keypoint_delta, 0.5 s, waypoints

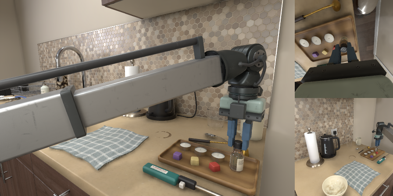R 240 205 416, 0 100 0, 75 0 -66, 23. Camera 291, 0 19 98, 100 2 0

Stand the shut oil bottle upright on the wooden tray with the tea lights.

R499500500483501517521500483
